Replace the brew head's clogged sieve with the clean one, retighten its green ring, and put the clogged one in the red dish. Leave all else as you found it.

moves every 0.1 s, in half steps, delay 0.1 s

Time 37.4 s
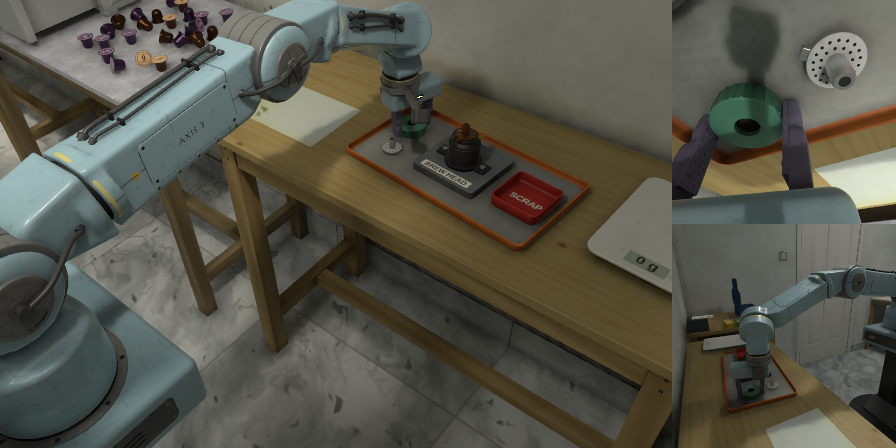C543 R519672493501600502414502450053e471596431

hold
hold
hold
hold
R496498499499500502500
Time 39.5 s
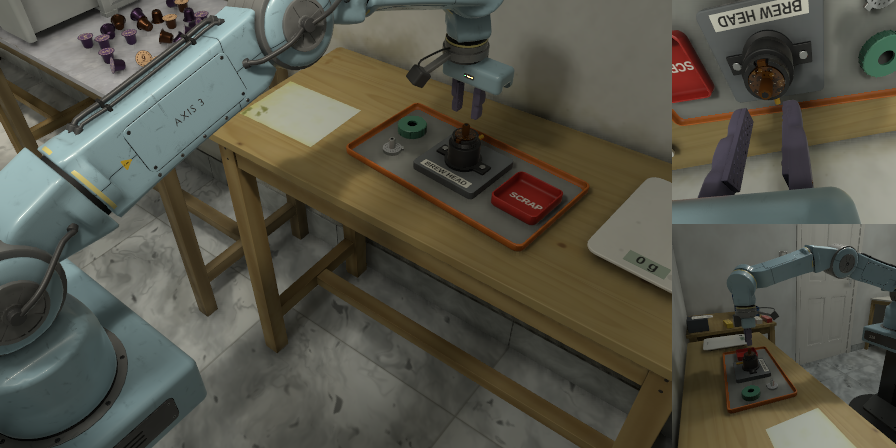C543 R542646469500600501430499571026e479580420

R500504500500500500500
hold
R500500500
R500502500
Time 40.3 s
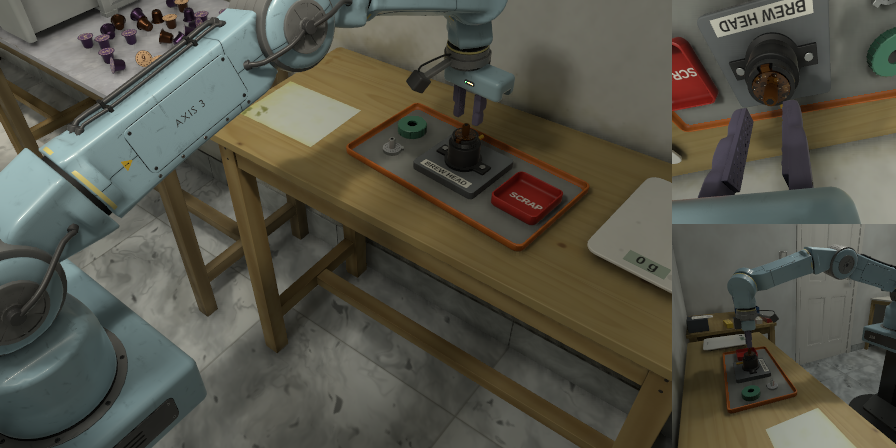C543 R542648469500600500431500572024e479580420

R501528498
R501528498
R503518497
R503510497500500500497
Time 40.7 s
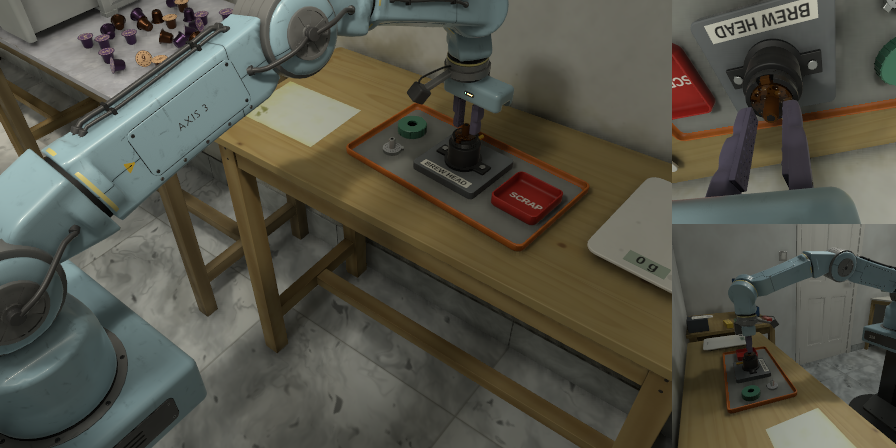C543 R542653469500600500431500572022e480583420

R504506495
hold
hold
R502500501500500500490
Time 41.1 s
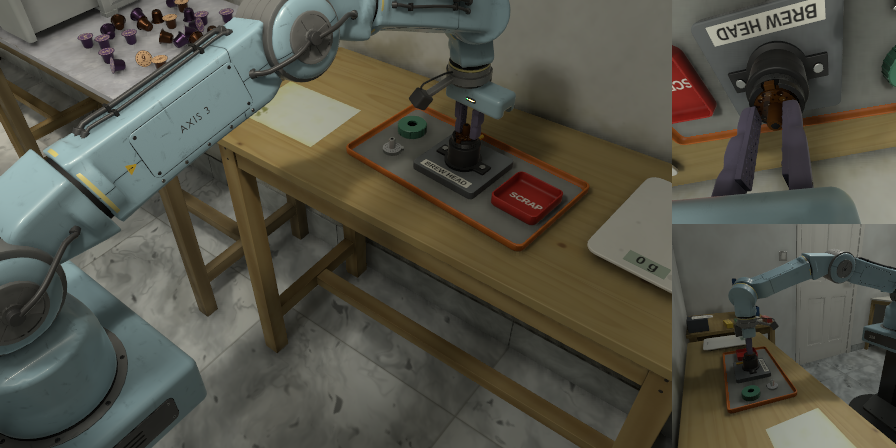C543 R543654468500600500431500572019e480583420

hold
hold
R500500500500500500495
hold
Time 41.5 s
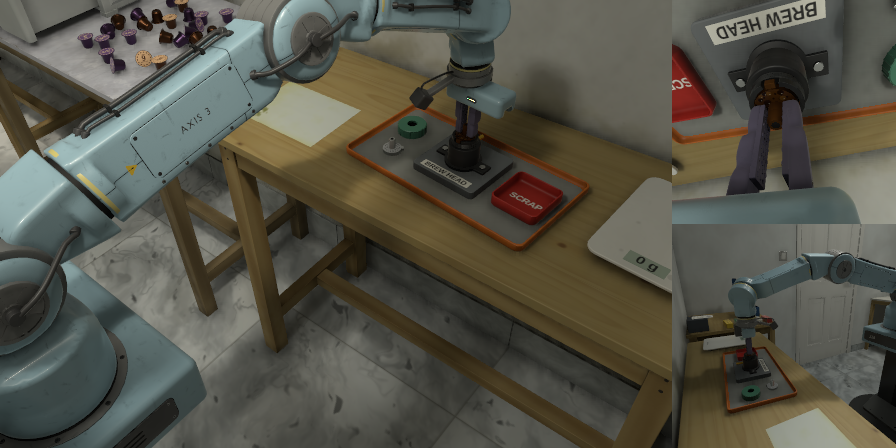C543 R543654468500600500431500572011e480584420

hold
R498500499500500500504
hold
hold
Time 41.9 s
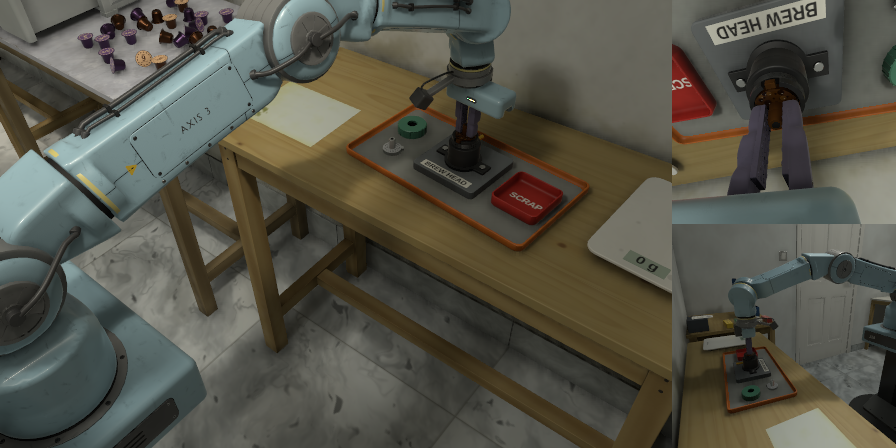C543 R543654468500600500431500572011e480583420

hold
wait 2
R502488501
R503478497
R513480482
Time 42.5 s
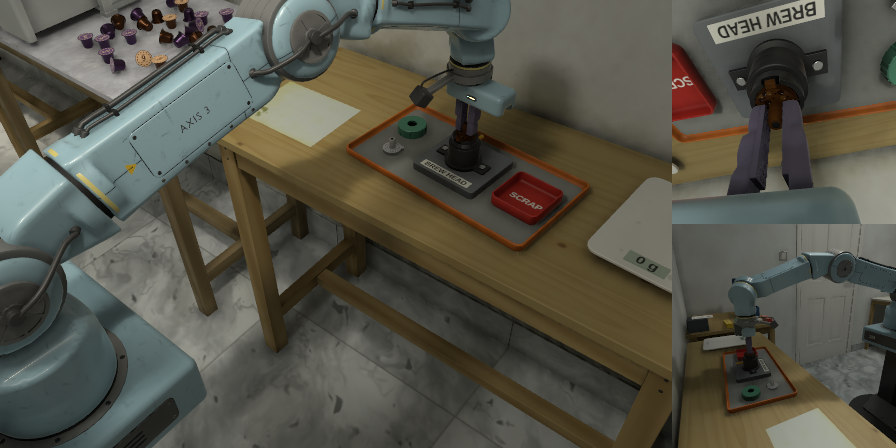C543 R543652468500600500431500572011e480582419

R528490464
R551500441
R563510423
R566534417
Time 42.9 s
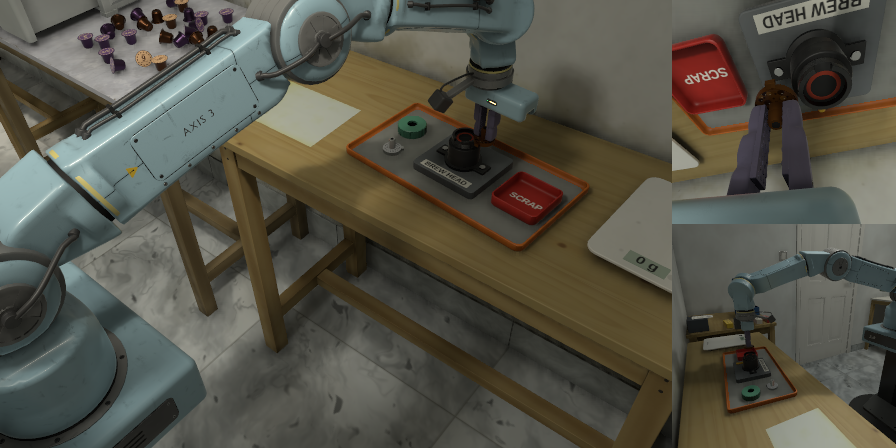C543 R553651456500600500431500572011e486582413

R561554423
R545554444
R529538467
R513520485
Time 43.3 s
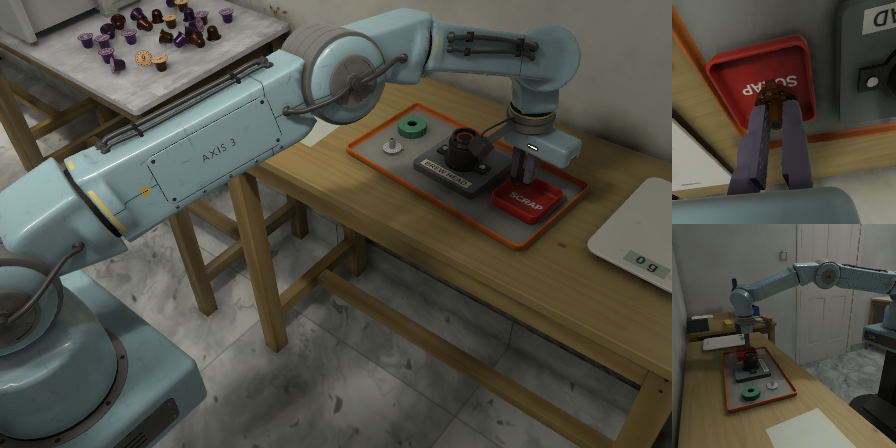C543 R563662443500600500431500572011e494590406

hold
hold
hold
R500502500
R500506500
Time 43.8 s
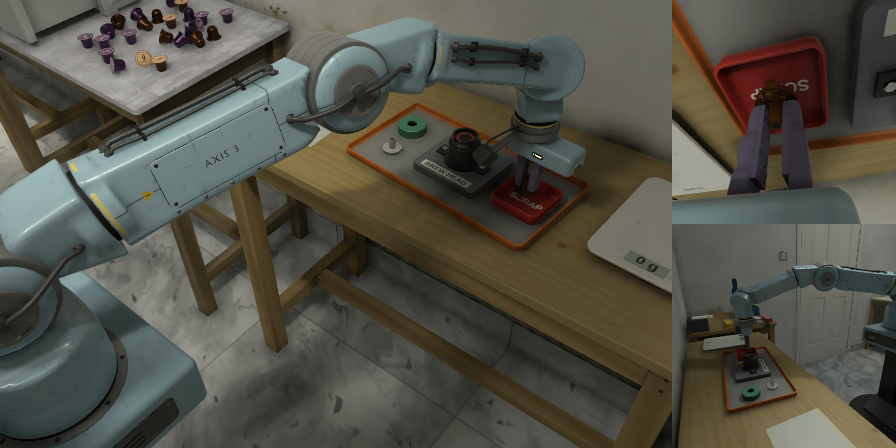C543 R564663442500600500431500572011e494591406

R500514500
R500522500
R500524500
R500522500501500498500
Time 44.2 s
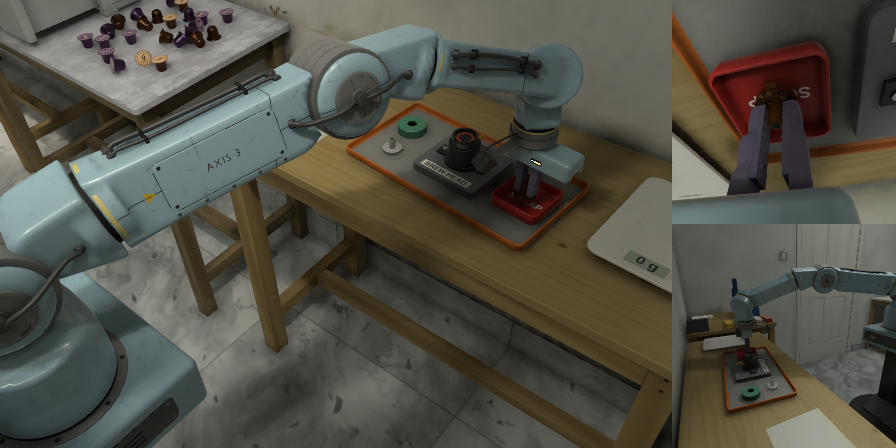C543 R564667442500600500431500572011e494594406

R500514500
R500510500500500500510
hold
hold
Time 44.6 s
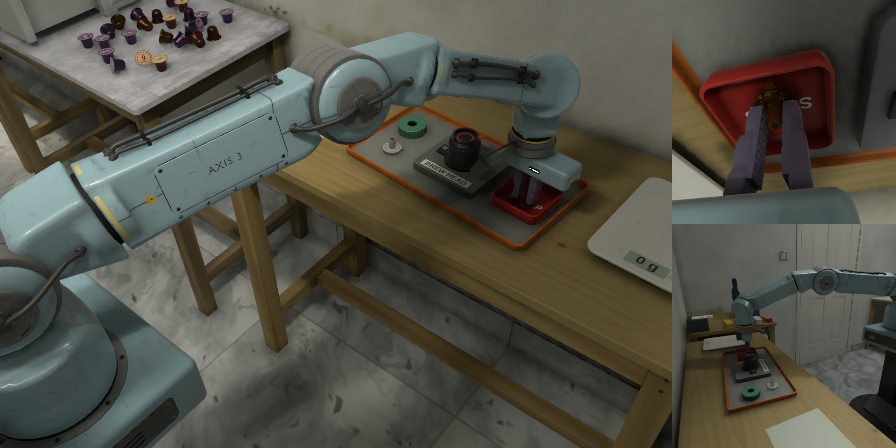C543 R564669443500600500431500572021e494595406

hold
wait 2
R496498502
R493494505
R495482506
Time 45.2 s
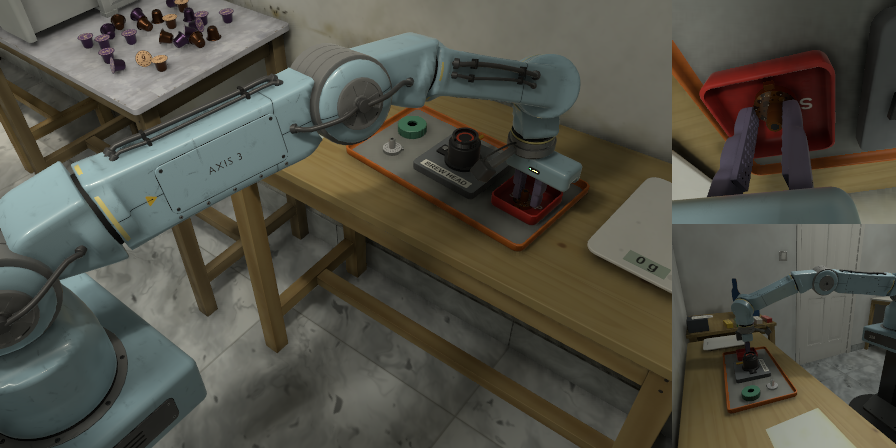C543 R563669443500600500431500572021e494594406

R500468503
R499444502
R495426503499492502500
R478426513500470500500
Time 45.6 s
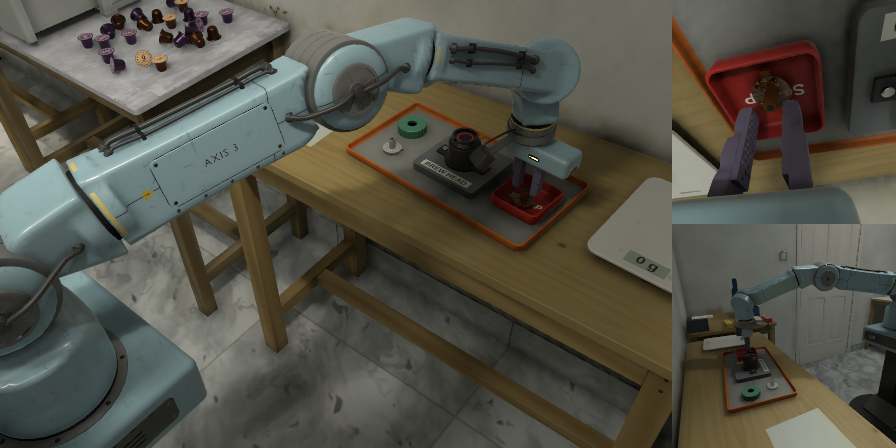C543 R563660443500600500430500571021e493587406

R458446527500446500500
R434468544500420500500e458434525
R419490555500402500503
R410498562500394500500
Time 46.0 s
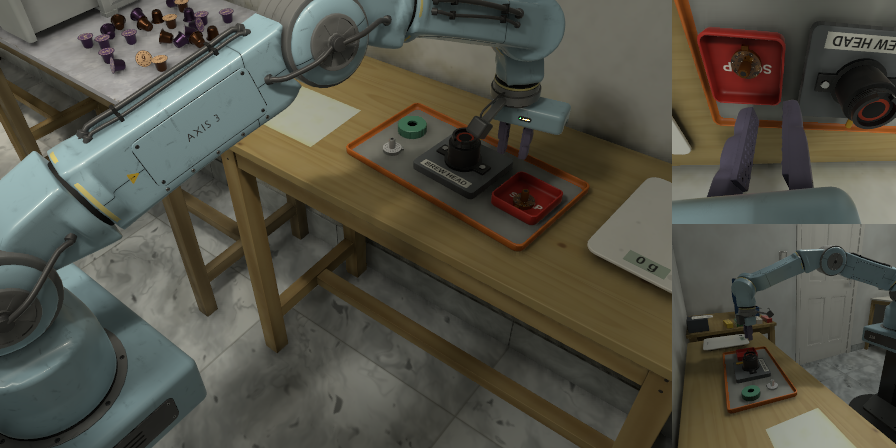C543 R552650450500600500405500531021e485573410

R407498566500390500500
R409500564501392498500
R411502564501392498500
R416508565500392500500
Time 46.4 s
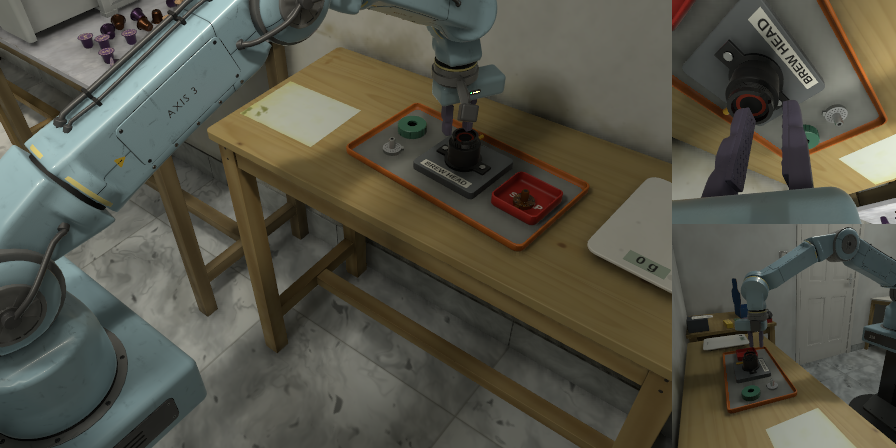C543 R532650464500600500413500451024e477565414

R420518563500394500500
R437542552502410501500
R455560538502428501500
R476556522500456500500
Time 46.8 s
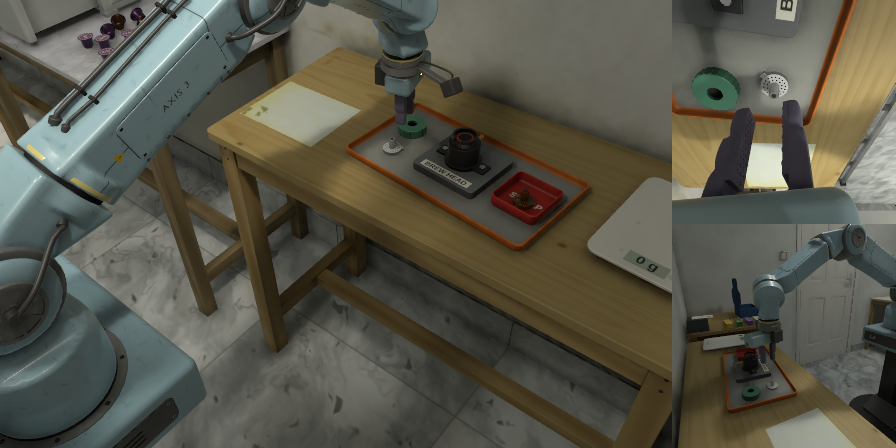C543 R516656477500600500469500405024e474569419

R489538509500480500500
R497518503
hold
hold
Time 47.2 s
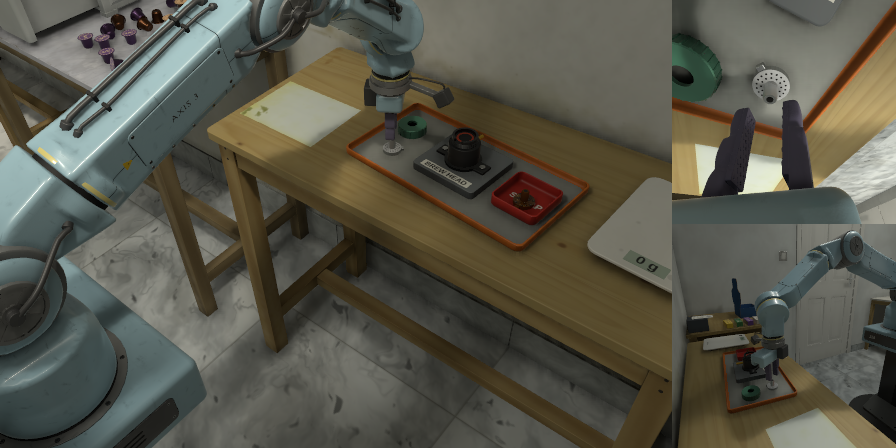C543 R514664479500600500484500401024e475572420

hold
R503506500
R503512500500500500497
R503522500
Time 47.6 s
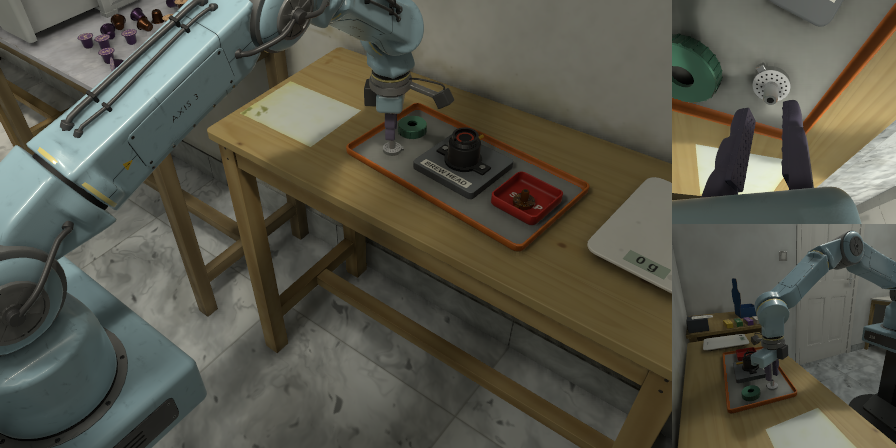C543 R514664479500600500484500401024e475573420

R502528501500500500496
R502524501
R502516504
R500508506
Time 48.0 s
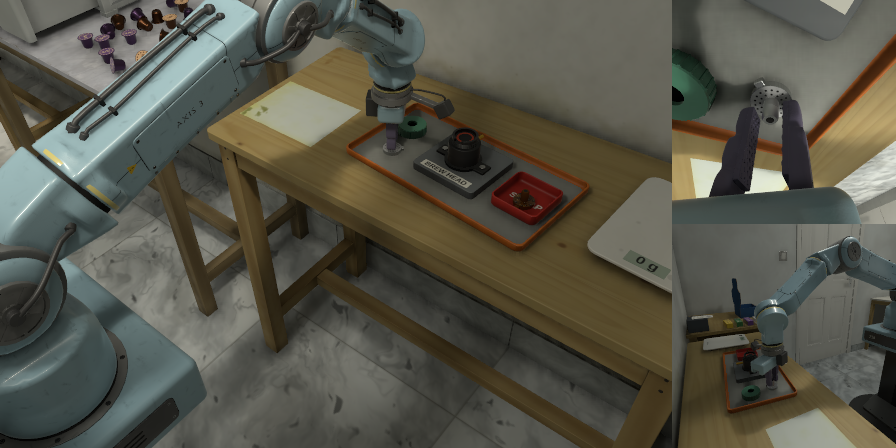C543 R514669479500600500484500401020e476577421

hold
R500500503
R502498501501500498489
hold
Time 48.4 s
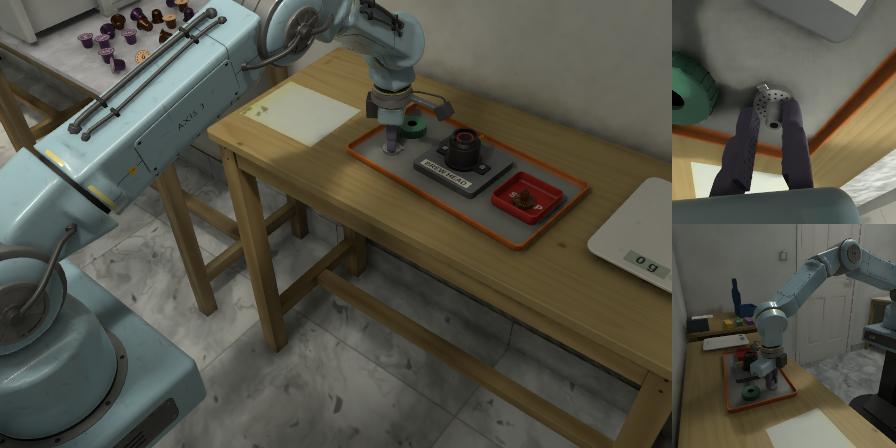C543 R514670480500600500484500401020e476577422

R500500500
hold
R500502500499500502495
hold
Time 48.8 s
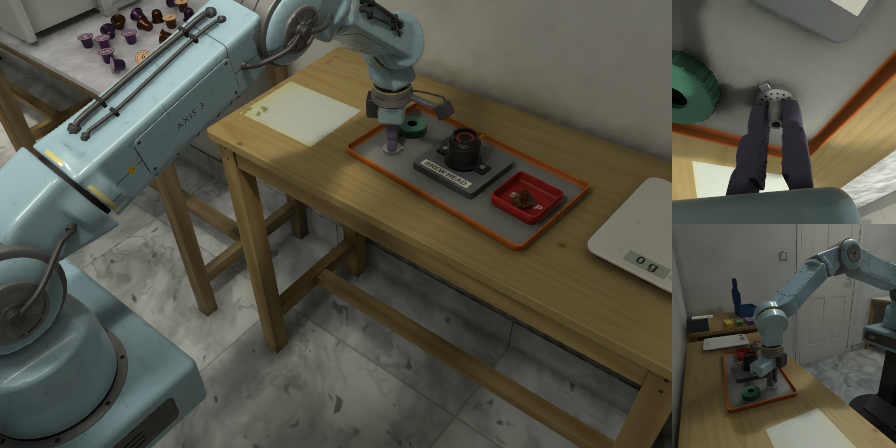C543 R514670480500600500484500401011e476577422

hold
R498502499500500500504
hold
hold
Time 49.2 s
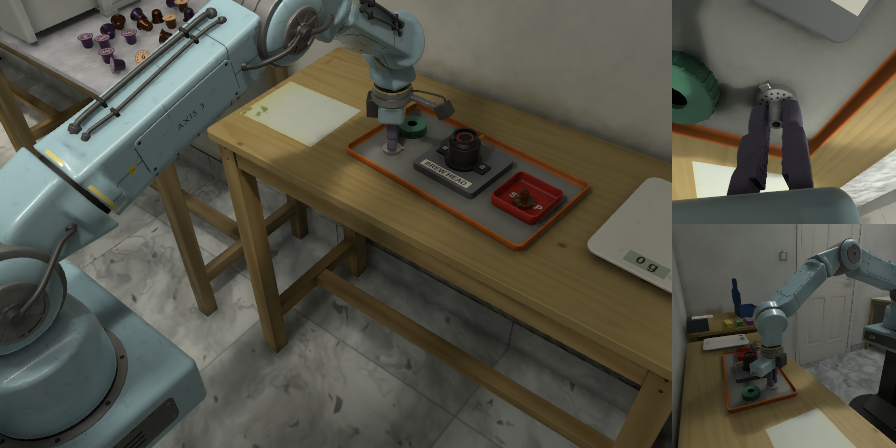C543 R514670480500600500484500401011e476577422

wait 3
R500488500500502500500
R503470500500508500500
R508440497500530500500
R514422493500554500500
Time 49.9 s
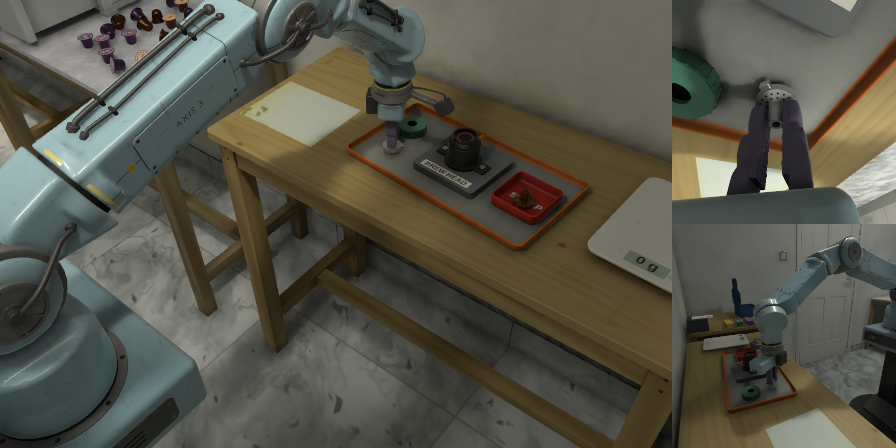C543 R515665480500600500478500402011e475573421

R522424490500580500500
R530440486499598502500
R542466481499606502500
R552486476499608502500
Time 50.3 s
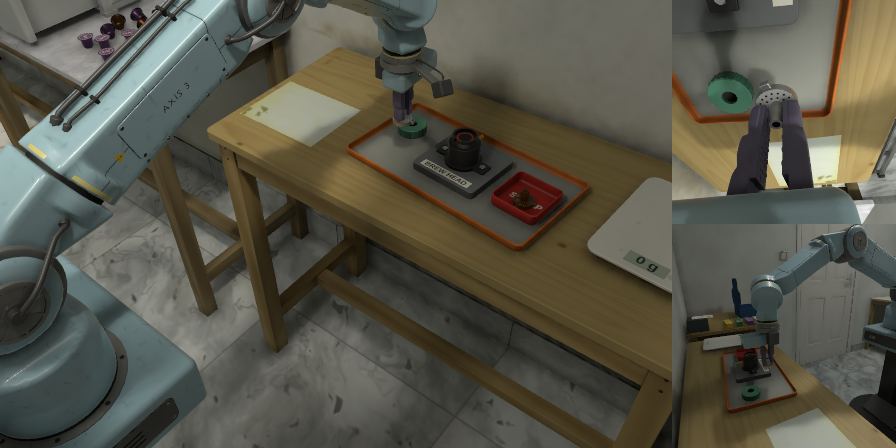C543 R520650477500600500424500435011e473567420

R558498476500608500500
R560500475498608499500
R559500477497608500500
R554502480499608502500
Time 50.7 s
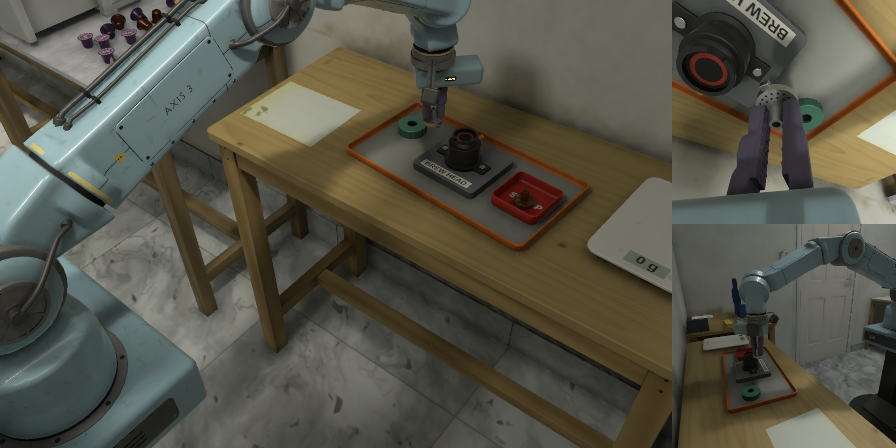C543 R533649472500600500401500512011e476574420

R546502484500606500500
R536500486500596500500
R523502491499574502500
R515500495499546502500
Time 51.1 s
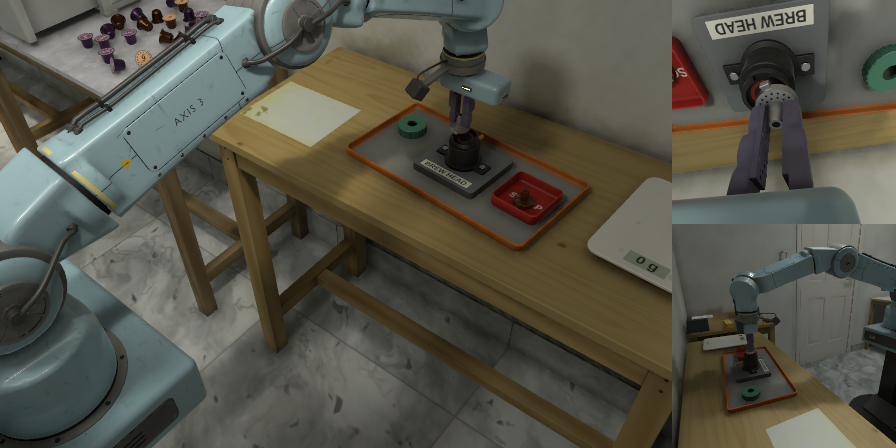C543 R542650469500600500436500577011e479581420

R507500498500522500500
hold
hold
hold
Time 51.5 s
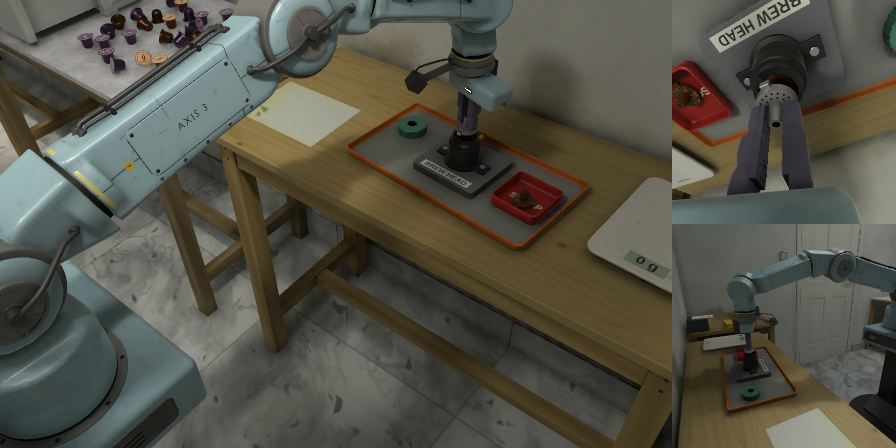C543 R543650468500600500448500586011e480582420

R500502500
R499508502
R499512502
R500512500
R500510500
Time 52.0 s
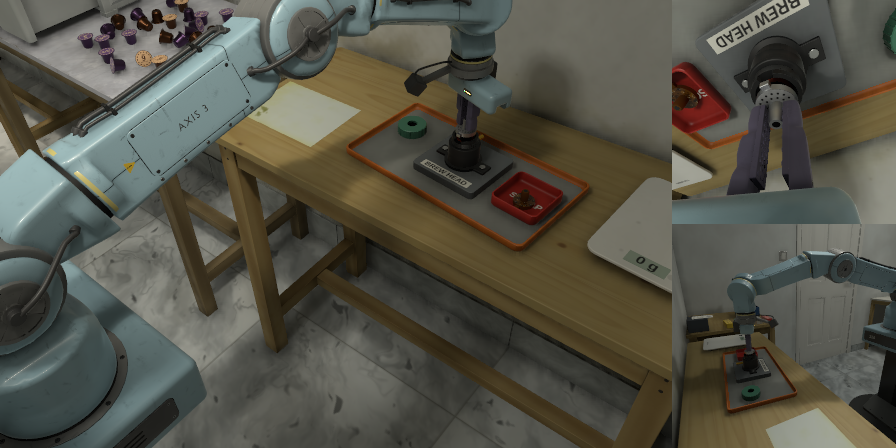C543 R543651468500600500448500586011e480583420

R500510500
R500510500
R500512500
R500508500
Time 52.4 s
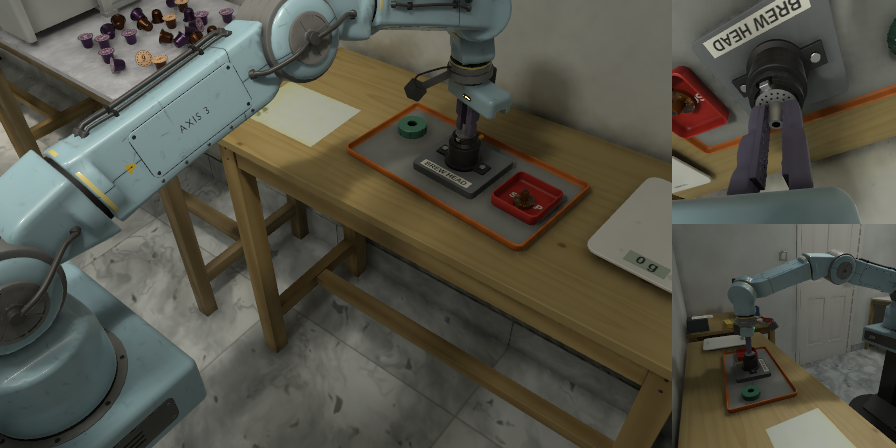C543 R543654468500600500448500586011e480584420

R500500500
hold
hold
hold
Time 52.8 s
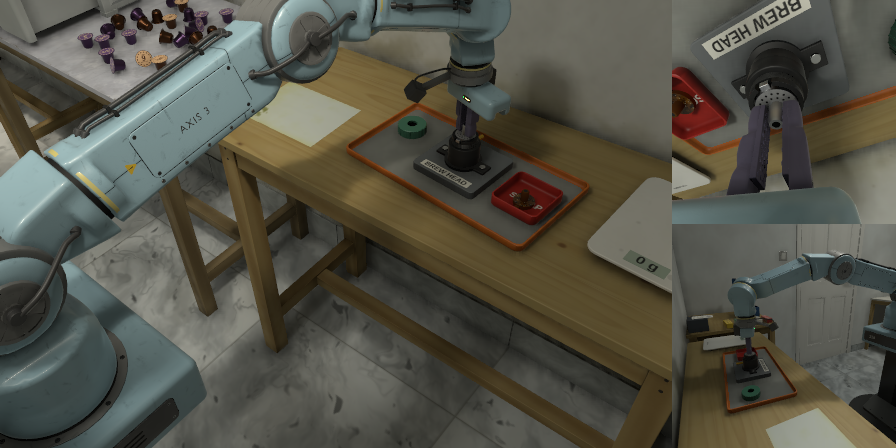C543 R543654468500600500448500586011e480584420

hold
hold
R500500500500500500510
hold
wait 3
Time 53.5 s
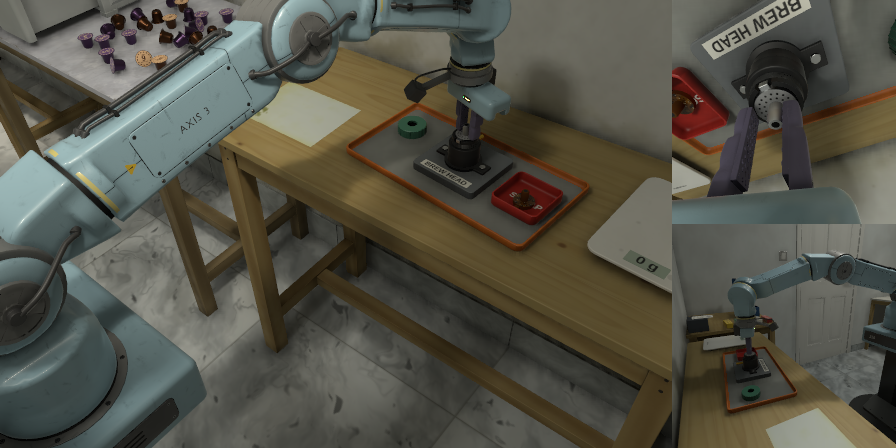C543 R543654468500600500448500586021e480584420

R499498504
R496492507
R498480506
R497470503500498500500
R495470506500492500500
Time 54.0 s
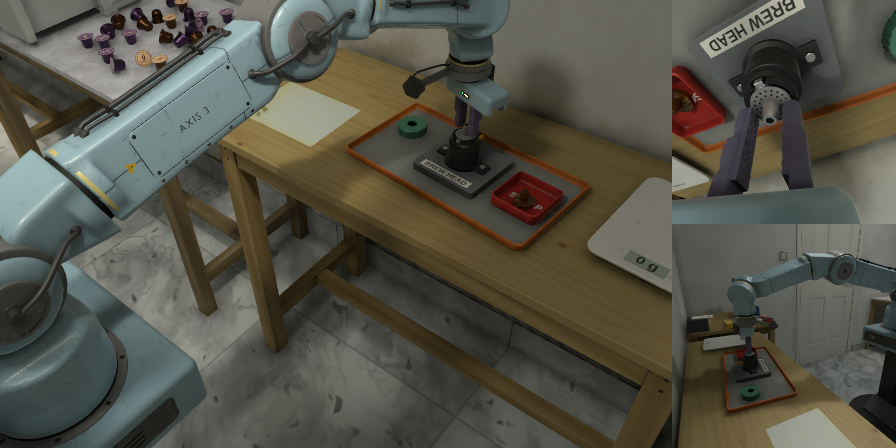C543 R543651469500600500448500585021e480583420

R487476515500476500510
R470486532500446500500
R453496549501420498521
R437500562501402498500
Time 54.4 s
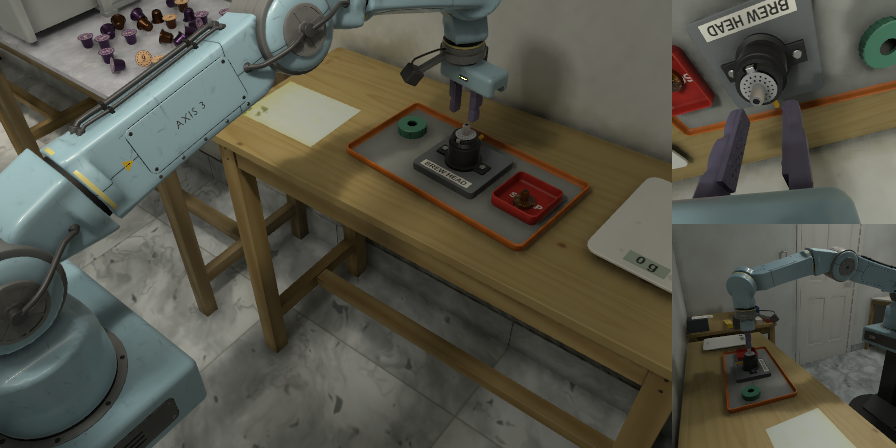C543 R538646475500600500425500567033e477581423

R430504567500394500519
R431518562500392500500
R439538550501396498513
R453560536501408498500
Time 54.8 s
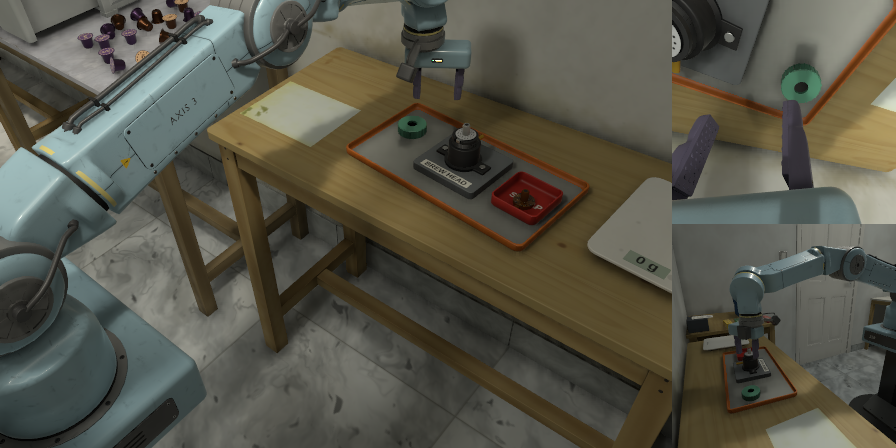C543 R523649488500600500400500493059e470583428

R469572524500430500500
R485560511500460500500
R495536503500484500500
R499514502502496501500
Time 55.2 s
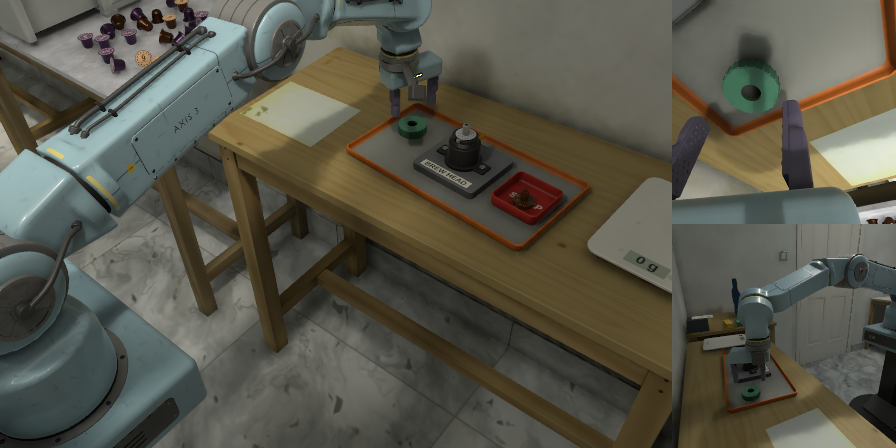C543 R517662493500600499413500450064e470589431

hold
hold
hold
R503508500
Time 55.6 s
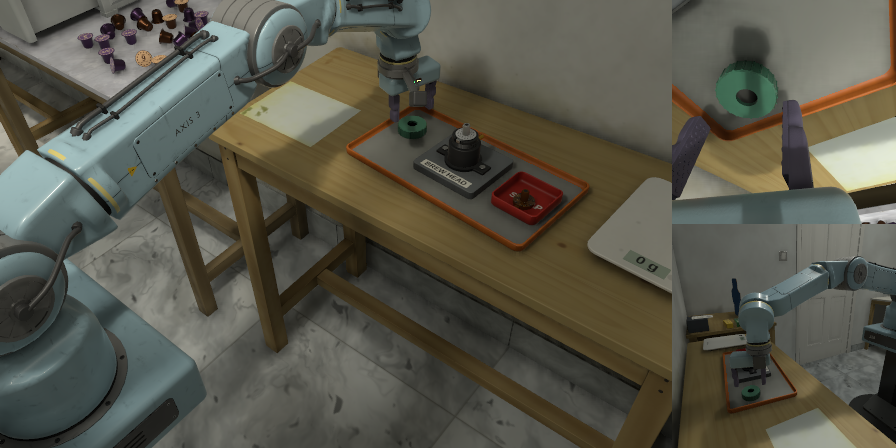C543 R517663493500600500414500450064e470590430

R503518500
R503530500
R503536500501500498496
R503532500
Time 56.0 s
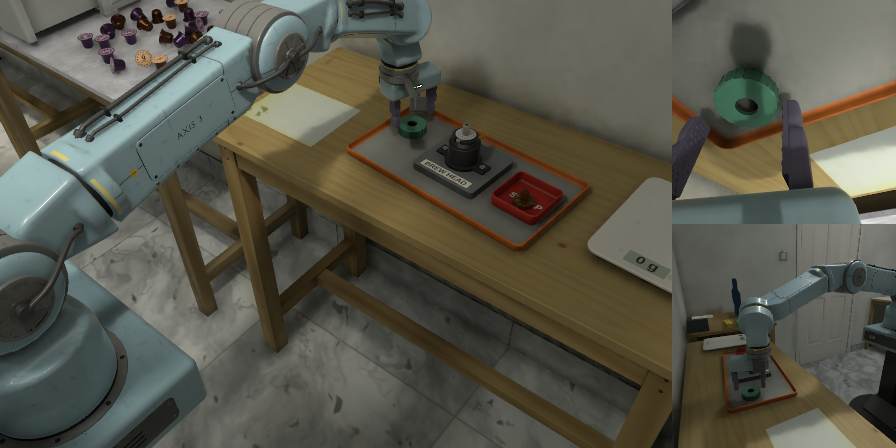C543 R518668493500600500414500450064e471594431

R504520501501500498500
R506508502
R505504504501500498500
hold
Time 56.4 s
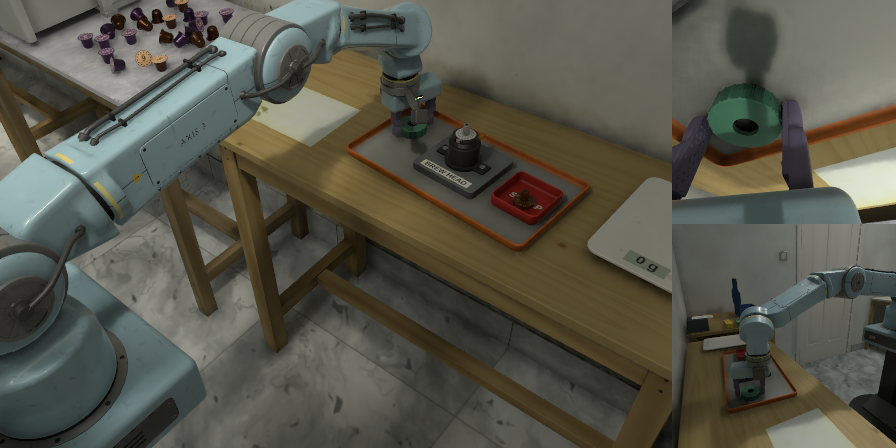C543 R519672493501600501414501450060e471597431

hold
R500500500500500500486
hold
hold
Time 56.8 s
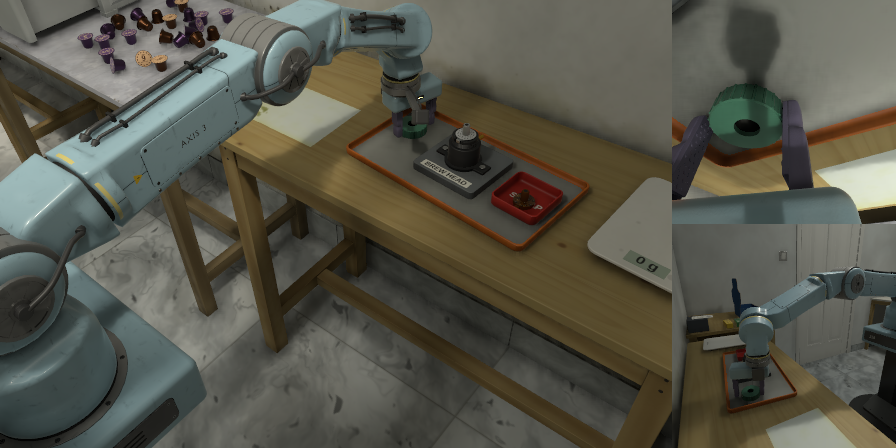C543 R519672493501600501414501450054e471597431

hold
hold
hold
R500500500500500500490
hold
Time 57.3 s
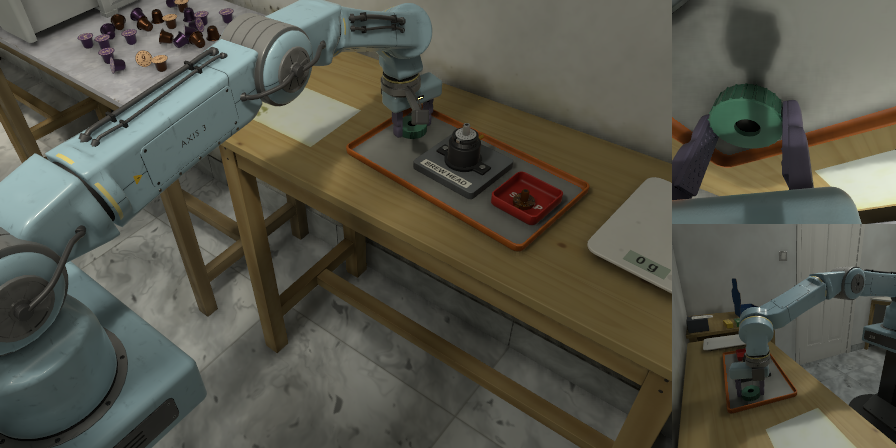C543 R519672493501600501414502450053e471597431

hold
R501486498
R505468494500494500500
R516442475499474502500
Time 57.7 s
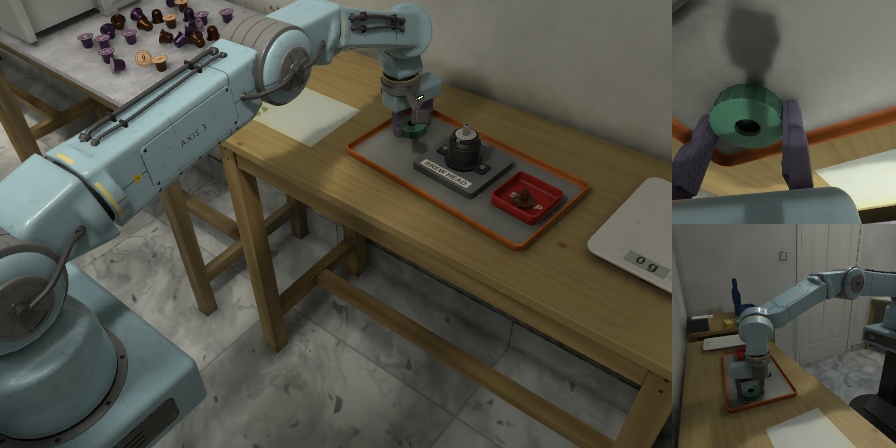C543 R519670493501600501414502449053e471594430

R530424455497450503500
R550414432499426502500e542422441
R564420415500410500500e563428414
R571440411500406500500e570456405
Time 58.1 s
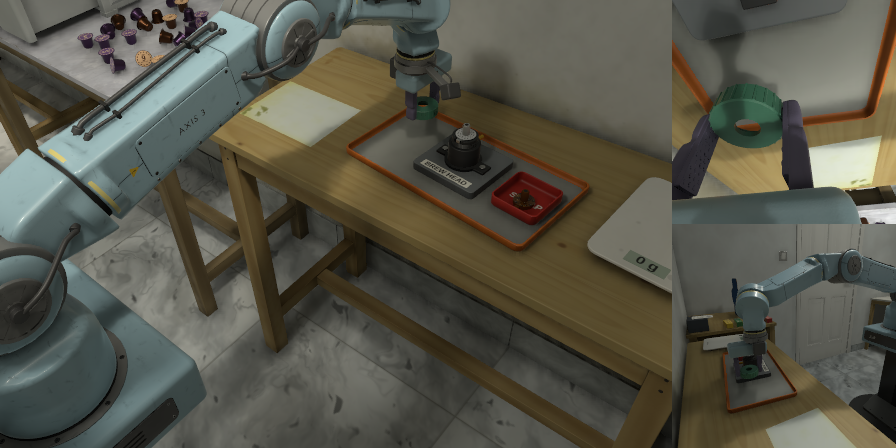C543 R528654481500600500444500417053e480578418

R573462415500406500500e568486408
R563482430500416500500e553502429
R554496443501426498500
R535508465500446500500
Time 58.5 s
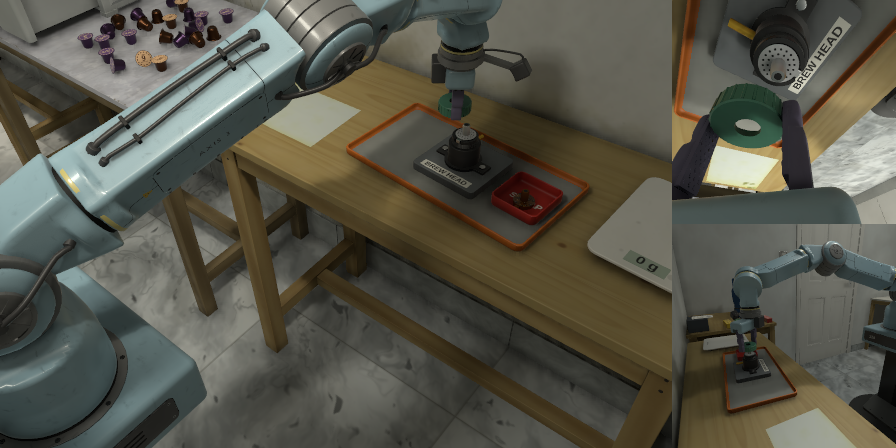C543 R542646464500600500508500400053e492577402

R519516484500474500500
R505514497500492500500
R500506500
hold
